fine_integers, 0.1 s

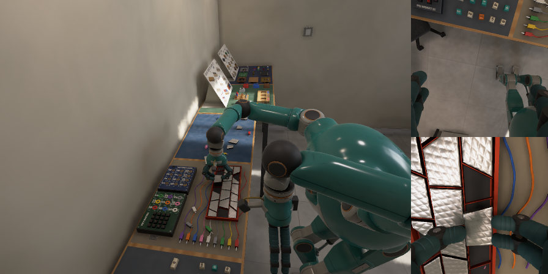R 519 -101 35, 1 -1 -100, 100 -9 1, 27, tips 0 -23 129, 12 21 130, -12 21 130. L 369 379 265, 0 0 -100, 0 -100 0, 126, tips 0 75 145, 12 -74 147, -12 -74 147. Base. Camera 468 758 786, 9 -85 -52, -100 -5 -8
51907,-10143,3529,23062,21160,25,2710,0,-2341,12933,1151,2077,13011,-1152,2081,13003,36859,37868,26528,-31412,7,9,12610,0,7514,14544,1151,-7405,14655,-1152,-7406,14654,0,0,0

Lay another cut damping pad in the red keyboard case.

52056,-9900,2945,23351,20816,149,1223,0,-2072,12809,1151,1848,12934,-1151,1861,12935,36818,37799,26573,-31420,9,1,12610,0,7514,14544,1152,-7405,14655,-1152,-7406,14654,1,-5,1
